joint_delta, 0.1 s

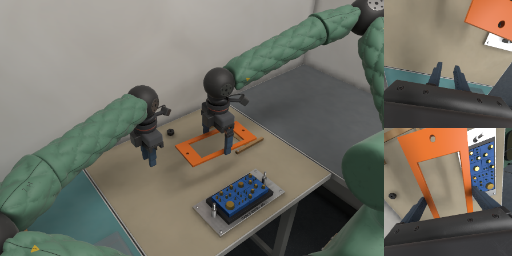R joints 129 30 -113 119 -62 74 -6, 597 -13 967, 1 0 -100, -100 9 -1, 108. L joints 122 49 -110 117 110 -85 -26, 666 196 953, 0 0 -100, -100 0 0, 29. Torso joints 458. Camera -22 534 1653, 64 -47 -61, -60 -80 -1

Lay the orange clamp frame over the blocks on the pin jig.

R522507519553522496523490 L500500500499500500500500
